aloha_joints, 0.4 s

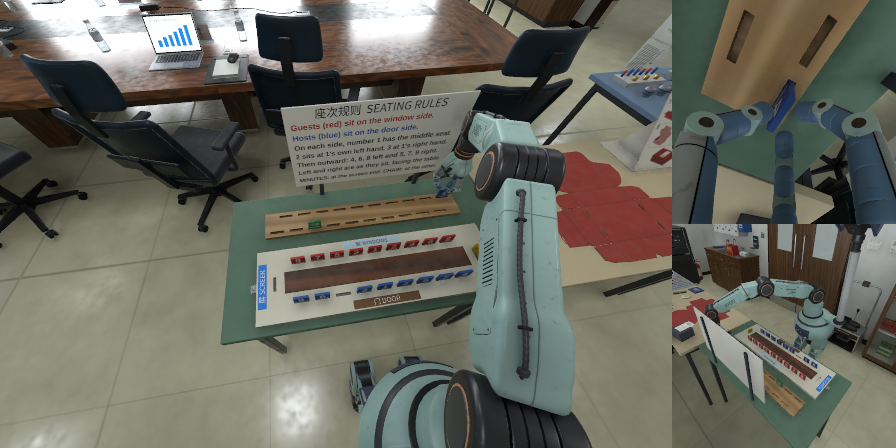R joints 20 63 45 2 65 -26, 619 -242 47, -2 0 -100, 100 9 -2, 23, tips 0 -19 146, 17 10 146, -17 10 146. Torso joints 278. Base. Camera 43 205 719, 55 -4 -83, -7 -100 0
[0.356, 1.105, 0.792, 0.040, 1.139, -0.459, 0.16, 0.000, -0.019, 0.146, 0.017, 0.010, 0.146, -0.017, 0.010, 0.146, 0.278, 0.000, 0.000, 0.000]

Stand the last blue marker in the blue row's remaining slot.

[0.356, 1.133, 0.794, 0.043, 1.101, -0.452, 0.07, 0.000, -0.012, 0.146, 0.011, 0.007, 0.146, -0.011, 0.006, 0.146, 0.278, 0.000, 0.000, 0.000]
